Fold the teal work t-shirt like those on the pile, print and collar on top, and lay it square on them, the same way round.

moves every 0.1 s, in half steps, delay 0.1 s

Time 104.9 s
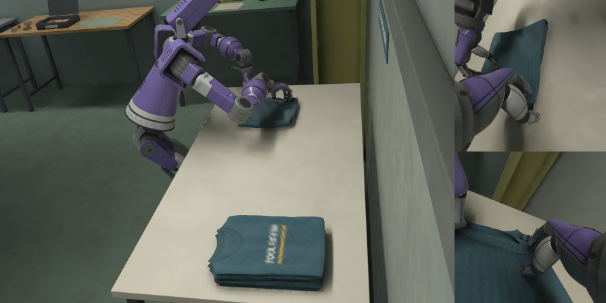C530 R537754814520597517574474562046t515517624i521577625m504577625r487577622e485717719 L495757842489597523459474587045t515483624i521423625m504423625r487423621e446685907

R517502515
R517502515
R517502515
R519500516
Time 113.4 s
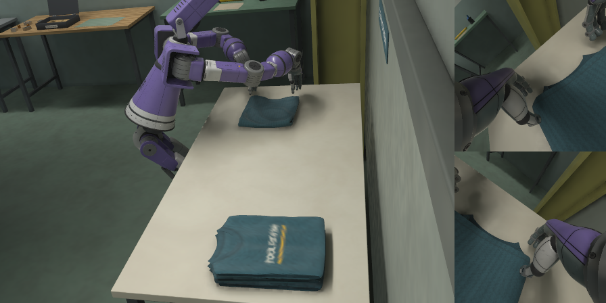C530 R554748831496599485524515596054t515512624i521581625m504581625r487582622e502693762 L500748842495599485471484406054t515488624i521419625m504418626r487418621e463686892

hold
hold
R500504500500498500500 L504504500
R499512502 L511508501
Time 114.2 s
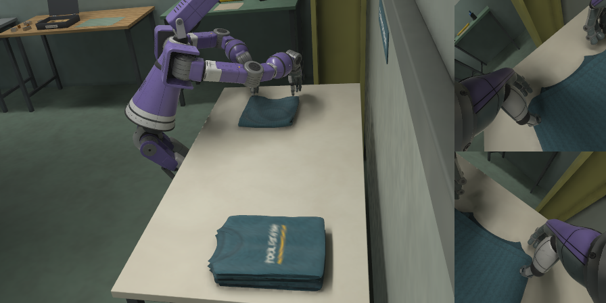C530 R554752832496599485523515596054t515512624i521581625m504581625r487582622e501695763 L503752842495599485472484405054t515488624i521419625m504418626r487418621e465686890

R500524500500498500500 L511524501501500498500
R499526502 L506528501
R500522500 L504526500
R500520500 L504522500500498500500
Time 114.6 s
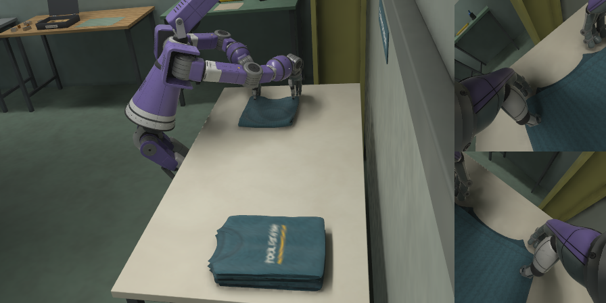C530 R554757832496599485522515596054t515512624i521581625m504581625r487582622e500697765 L505757842496599485472485405054t515488624i521419625m504418626r487418621e465689889

R500518500 L502520501
R500516500 L500518500
L500510500
hold
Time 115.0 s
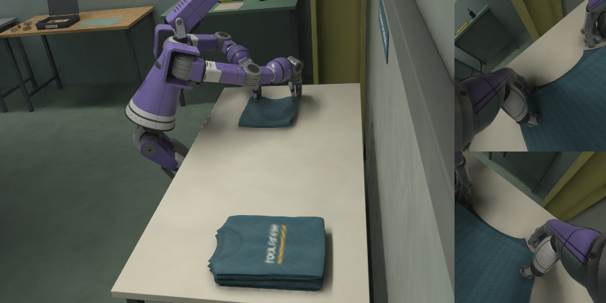C530 R554760832497599485522515596054t515512624i521581625m504581625r487582622e499698766 L505760842496599486473485405054t515488624i521419625m504419626r487418621e465691888

Lt500499500
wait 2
R499504497493500501500t500503500i500497500m500497500r500497500 L501502498493500501500t500497500i500503500m500503500r500503500
R499504497488500503500t500505500i500495500m500495500r500495500 L499502497488500503500t500495500i500505500m500505500r500505500
R500506496488500503500t500505500m500495500r500495500 L499502497489500504500t500495500m500505500r500505500
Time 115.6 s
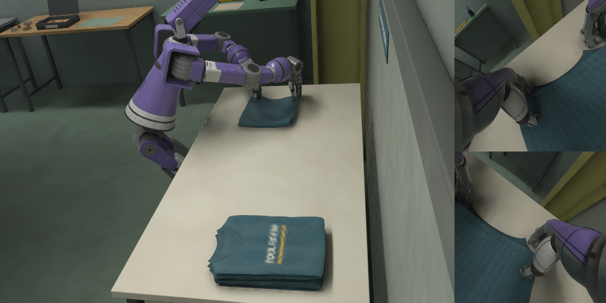C530 R554760832496598482522518596050t515514624i521580625m504578625r487579622e499696769 L505760842495598482473481405050t515486624i521421625m504421625r487421621e464691889

R499506493490500502500t500505500i500495500m500495500r500495500 L498504495492500503500t500495500i500505500m500505500r500505500
R500506491493500501500t500504500i500495500m500495500r500495500 L499504493492500503500t500496500i500505500m500505500r500505500
R500506491493500501500t500504500m500495500r500494500 L497504492492500503500t500496500i500505500m500505500r500505500
R499506493490500502500t500504500i500496500m500495500r500494500 L498504495492500503500t500496500i500505500m500505500r500505500
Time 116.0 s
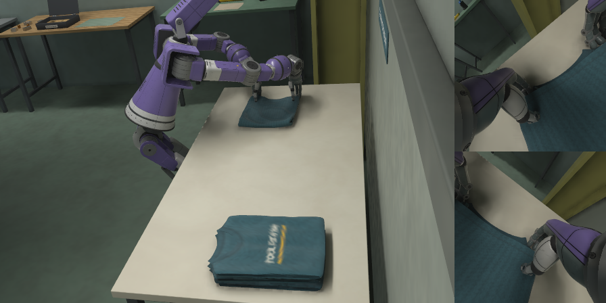C530 R554760831495597478522523595039t515519624i521574625m504572625r487572622e499695771 L505760841494597477474476406038t515481625i521427625m504428625r487427621e463691890

R499506493490500502500t500504500i500496500m500495500r500494500 L498504495492500503500t500496500i500504500m500505500r500505500
R499508493488500503500t500504500i500496500m500495500r500494500 L498504495489500504500t500495500i500504500m500505500r500505500
R500508491488500503500t500504500i500497500m500495500r500494500 L498504495489502504500t500495500i500504500m500506500r500505500
R501508494486500502500t500504500i500497501m500495500r500494500 L497504497487502505500t500495500i500504501m500506500r500505500
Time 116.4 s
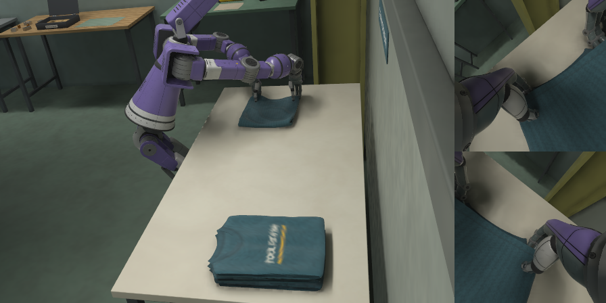C530 R554760830493595471522530593029t515523624i521568625m504566625r487565622e497692777 L505760840492595471474470408027t515476625i521433625m504435626r487434621e462692892

R497508492486500502500t500505500i500498501m500495500r500494500 L498504495485500504500t500495500i500503501m500506500r500505500
R497508492t500505500i500498501m500495500r500494500 L497506497484500506500t500494500i500504501m500506500r500505500
R500508491t500506500i500497501m500495500r500494500e499502502 L498508495484500506500t500494500i500505500m500506500r500505500e490498513
R500508491t500506500i500497501m500494500r500494499e508508488 L498506495489500504500t499494500i500505500m500506500r500505500
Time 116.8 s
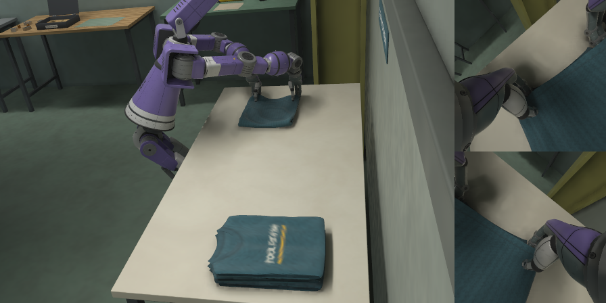C530 R553760829492594466521535591019t515527625i521562625m504560626r487557622e495689784 L504760839489592462475460412014t516471625i521440625m504442626r487440622e459692894

R500508491t500507500i500497501m500494500r500494499e509510485 L498506495495500502500t499493499i500505500m500506499r500505500
Rt500508499i500496500m500493499r500494500e505508489 Lt500492499i500504500m500507499r500505500
Rt500504499i500495500m500492499 Lt500495499i500505500m500507499r500505500
Ri500495500m500492499r500496500 Lt500496499i500505500m500507499r500506500
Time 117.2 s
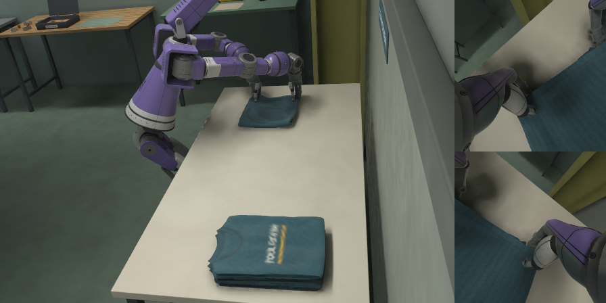C530 R553760828492594466521535591013t515528625i521557626m504555627r487550622e496690782 L504761838489591460475458413008t515469626i521445626m503447627r487446622e459691894

Ri500494500m500492499 Li500506500m501507499r500506500
Ri500494499m500493498 Li500507499r500506500
Ri500493499 Lt500487497i500505498m501505497
Rt500509499i500497499m501496498 Lt502471491i499513495m501509495
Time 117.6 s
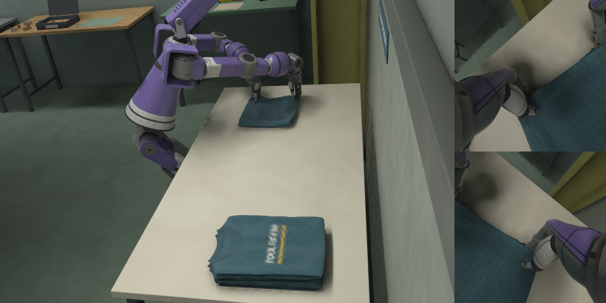C530 R553760828492593465521535591012t515525626i521552626m503550627r487547622e496690782 L504761838489591459475458413006t515472626i521450625m504450627r487452622e459692894

Rt502523494i499491496m501492496 Lt504458482i498518491m501512493r501501499
Rt503537487i498483492m502488494 Lt505455478i498521489m501515492
Rt505544480i498478489m502486492 Lt505455478
hold
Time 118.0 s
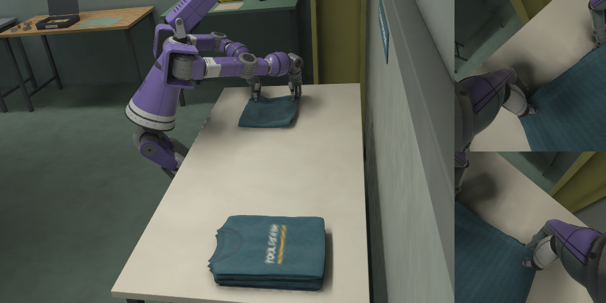C530 R553760828492593465521536591006t515530625i521551625m506550627r487547622e496690782 L504761838489591459475458413003t515469625i521450625m504450627r488453622e459692894

Ri498478489
Rt505541481i498477489
Ri498476488 Li498523488
Rt505541480
Ri497476488
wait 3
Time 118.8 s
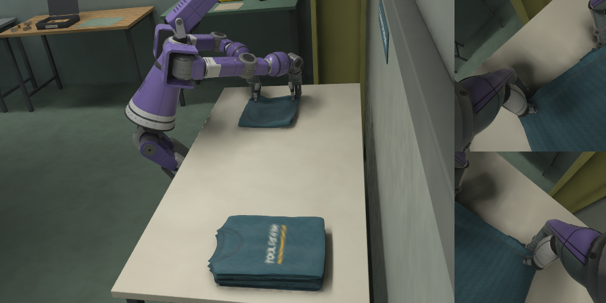C530 R553760828492593465521536591004t515531625i521551626m503550627r487547622e496690782 L504761838489591459475458413003t515469626i521450625m504450627r488453622e459692894

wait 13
R502494496503500499500 L501490498503500499500
R501482494504500500500e528508436 L500478496504500500500
R500470487507502499500t505541480e533502423 L500466491507502499500
R498462486507502499500e524496429 L497460488508502497500
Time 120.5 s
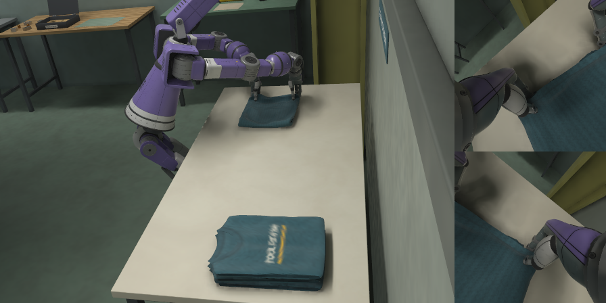C530 R553757827493594468522533592003t515532625i521551626m503550627r487547622e500691772 L504757837489592462475460412003t515468625i521450625m504450627r488453622e460690894

R496454480507502499500 L496454485511502496500
R495452478509502500500 L496454480510502498500
R497452474510502498500 L498454477510502498500
R496452471510502498500 L497454474510502498500
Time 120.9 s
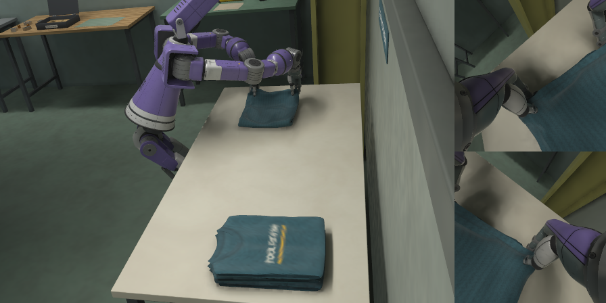C530 R552747823494596473524527593003t515532625i521551626m503550627r487547622e504690758 L503747834491595469473467410003t515468625i521450625m504450627r488453622e464686891

R494452471509504500500 L495454473510502498500e528472473
R494456471509504500500 L495456473510502498500e529462471
R496462471507502499500 L497460474510500498500e529450471
R496464471507502499500 L497464474510500498500e527448471
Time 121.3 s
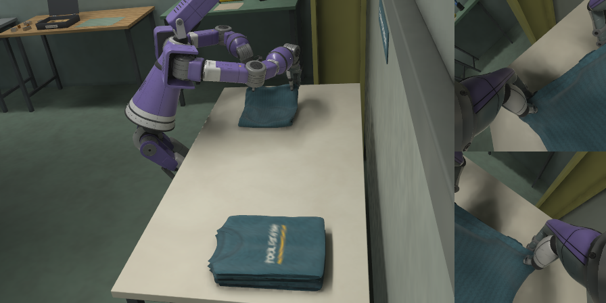C530 R551738817495598480526521594003t515533624i522551626m503550627r487547622e505689745 L503738829493597476471475408003t515468625i521450625m504450627r488453622e470678885

R497470474507502499500 L495470478507502499500e521456474
R497476479 L495476482505502498500e513468482
R498486490 L498484490
R499494497 L500494496502500501500
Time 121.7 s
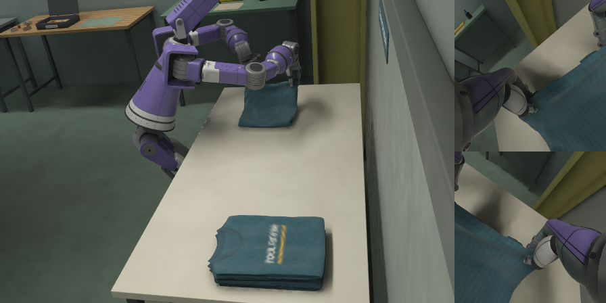C530 R551733813496598483527517595003t515533624i522551626m503550627r487547622e505687739 L502733825494598480470479407003t515468625i521450626m504449627r488453622e473671881

hold
hold
hold
hold
hold
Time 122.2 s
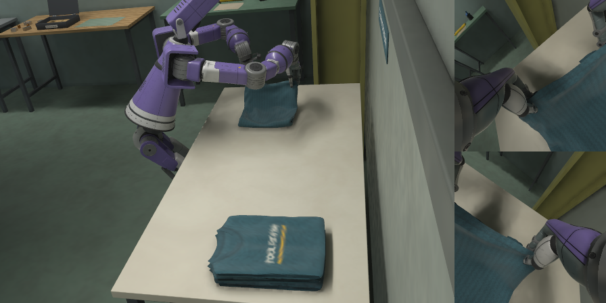C530 R550733813495598483527518595003t515533624i522551626m503550627r487547622e505688739 L502733825494598480470479407003t515468625i521450626m504449627r488453622e474671880

R499490493 L500490496503500499500e504486491
R498478486497498501500 L498478490503498497500e508472484
R498470481498500499500 L498472486503500497500e508460484
R498472481500502500500 L498472486502502501500e507454481
R498470479502504501500 L498468486502504501500e503446484
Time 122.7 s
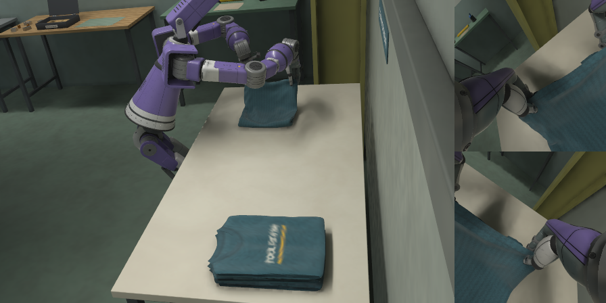C530 R550729810495598482527518595003t515533624i522551626m503550627r487547622e505685736 L502729823495598482470482406003t515468625i521450626m504449628r488453622e475664877

R498468479502504501500 L500468487502504501500e501446483
R498466479503506499500 L500466487503506499500e500446480
R499466478e499490484 L500466485503506499500e497444479
R500462476503506499500e498482477 L502464486503506499500e494444480
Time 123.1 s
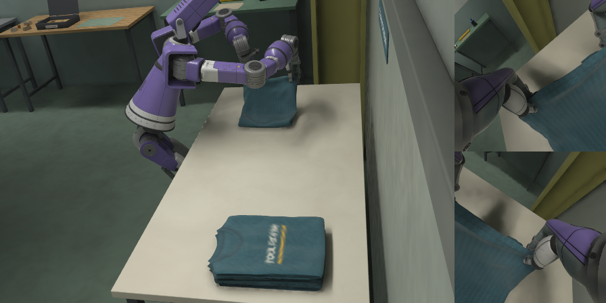C530 R550722806495599484530517594003t515533624i522551626m503550627r487547622e504682731 L501722820495599484467483407003t515468625i521450626m504449628r488453622e475652873

R498470475502506501500 L503466488502506501500e494458484
R500462476503508499500 L504462491503508499500
R500462480503508499500 L504462491503508499500
R502460481503508499500 L506462492503508499500e492468488
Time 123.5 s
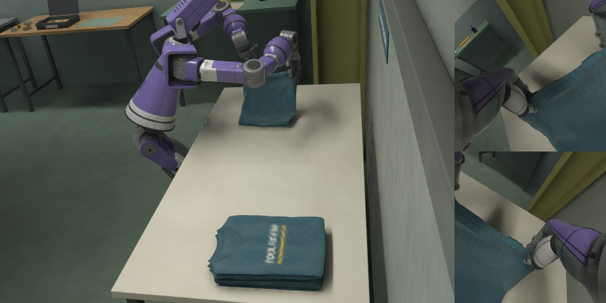C530 R550715801495599486535515593003t514533624i522551626m503550627r487547622e503680726 L502715818494599486462485409003t516468625i521450626m504449628r488453622e474645870

R502460481503508499500 L508460493503508499500e487454485
R500460480503510497500 L508460497505510498500e485458489
R503458479505510498500 L510458498503510497500e487470494
R505458480504510500500 L512458499503510497500
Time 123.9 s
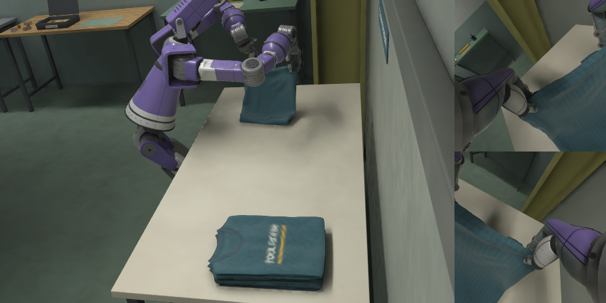C530 R550706797496599489541512590003t514533624i522551626m503551627r487547622e502677722 L504706817495599490456488411003t516468625i521450626m504449628r488453622e471637868

R507458481503512497500 L513456500505512498500
R507456481503514497500 L517454501506514496500
R506454478506514496500 L519456502506514496500
R508456477506516496500 L521456503506516496500
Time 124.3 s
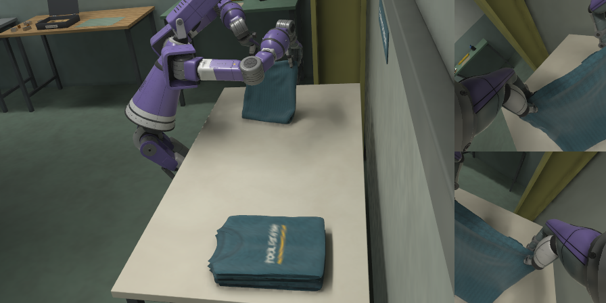C530 R551697793496600493549508587003t514533624i522551626m503551627r487547622e501673719 L507697817496600493448492415003t516467625i521450626m504449628r488453622e469633867

R508458477506516496500 L521458503506516496500
R507458479506516496500 L522458504507516494500
R507462481506516496500m502484491 L524460505507516494500
R507466485506516496500e493482486 L523466506505518494500
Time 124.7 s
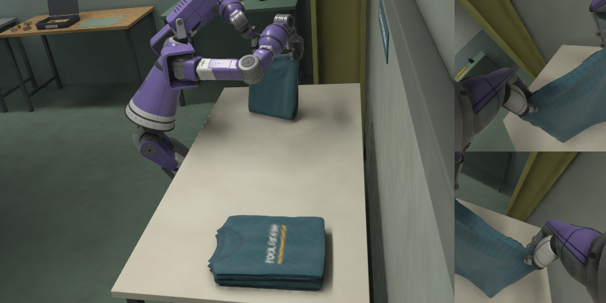C530 R553688789499600498559502581003t513533624i522551626m503551627r487547622e500671715 L512688818499600498439498421003t517467625i521449626m504449628r488453622e467630867

R507468485507518494500 L524468509505518494500
R507468490507518494500 L525468514507516494500
R505470494506516492500 L526470516507516494500
R506470496506518492500 L527472519506518492500
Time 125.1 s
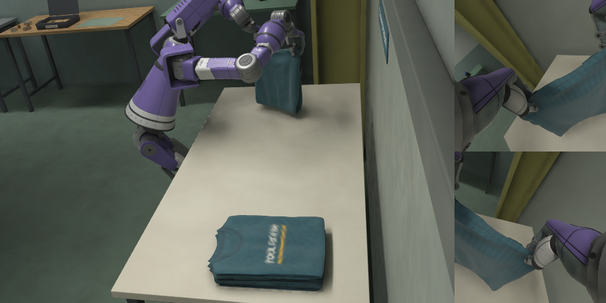C530 R554682787502600503568496573003t513533624i522551626m504551628r487547622e499668713 L517682820503600503429504429003t517467625i521449626m504449628r488453622e465628869

R507474499508518493500 L527474522507518490500
R507474503508518493500 L528474524507518490500
R505476504506518492500 L528476524506518492500
R504478506506518492500 L528478524506518492500
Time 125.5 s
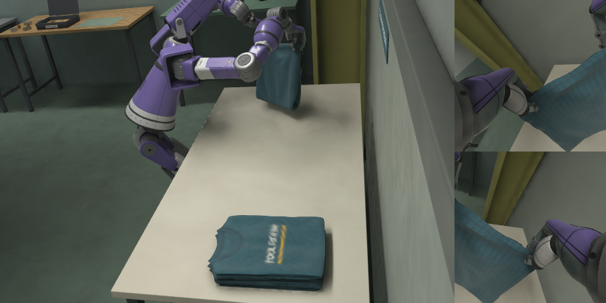C530 R556676787509599508577488563003t512534624i522550626m504551628r487547622e498666712 L523676825509599507421512439002t518466625i521449626m504449628r488453622e463628874

R504480506507518490500 L529480527507518490500
R504484506507516490500 L528484526507516490500
R503486508506516492500 L525486523504516491500
R503488508506514492500 L524488520504516491500
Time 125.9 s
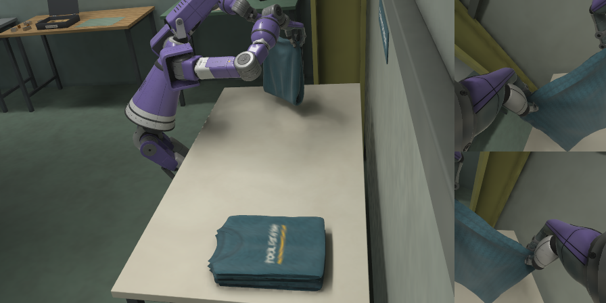C530 R557672788517598511583480552003t512534624i522550626m504552628r487547622e498666712 L529672830516598510415519450002t518466625i521448626m504449628r488453622e460629878

R502488510504514491500t508539481 L523488522504516491500
R501490507504514491500 L523490522504514491500
R500490509503514493500 L521490521504512491500
R500492509503514493500 L521492521504512491500
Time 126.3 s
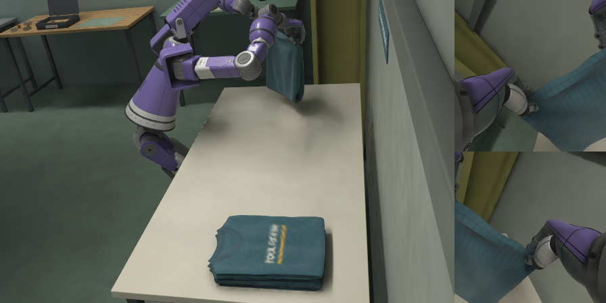C530 R558670790524596512586473543002t512534624i522550626m504552628r487547622e498665713 L535670834524597511412526460002t519466625i521448626m504450628r488453622e458631883

R499492511503512493500 L521492521504514491500
R501492512503512493500e502492505 L519494520503514493500
R501492512502512492500 L518494519502512492500
R499494511502512492500 L518494519502510492500
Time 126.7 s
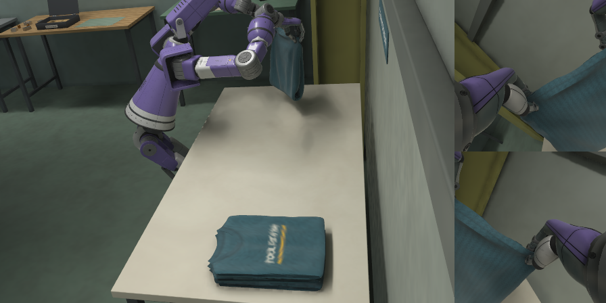C530 R558668792530595512588468534002t511534624i522550626m504552628r487547622e499664714 L539668839530595511410532469002t519466625i521448626m504450628r488453622e456633887

R499496513503510493500 L518494519502510492500
R501496512503510493500 L516496518502510492500
R501496512501510494500 L516496518502510492500
R499498513501508494500 L515498516503508495500
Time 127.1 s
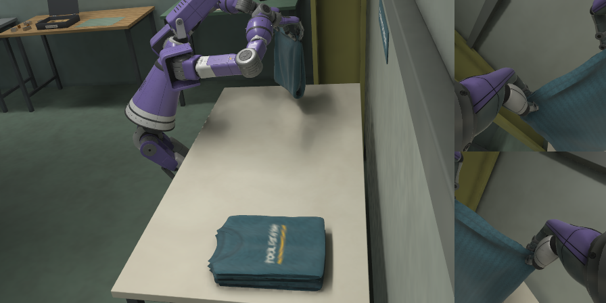C530 R559667794536593511589462526002t511534624i522550626m504552628r487547622e500664717 L543667842536593509410537477002t519465625i521448626m504450628r488453622e455636891

R499498513501508494500 L514498517501508494500e490504513
R499500511501508494500 L513498515501508494500
R500498509503508495500 L509496513501508494500
R499500506 L505500509
